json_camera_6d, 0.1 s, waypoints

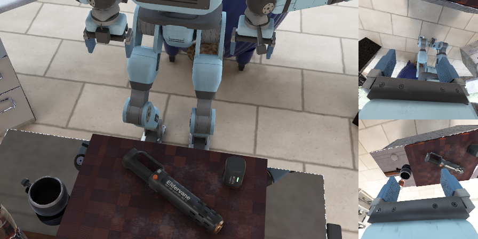R -186 -194 1117, -1 61 79, 99 14 -9, 94. L 211 -205 1212, -1 61 79, -99 -14 9, 94. Camera 2135, 1 -61 -79
{"right": {"position": [-0.186, -0.194, 1.117], "rotation": [0.164, -0.782, 0.601, 0.986, 0.138, -0.090], "gripper": 0.094}, "left": {"position": [0.211, -0.205, 1.212], "rotation": [-0.163, 0.782, -0.601, -0.987, -0.138, 0.088], "gripper": 0.094}}

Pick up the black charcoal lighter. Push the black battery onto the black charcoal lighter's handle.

{"right": {"position": [-0.184, -0.184, 1.121], "rotation": [0.230, -0.773, 0.591, 0.973, 0.182, -0.139], "gripper": 0.094}, "left": {"position": [0.209, -0.195, 1.213], "rotation": [-0.163, 0.782, -0.601, -0.987, -0.138, 0.088], "gripper": 0.094}}
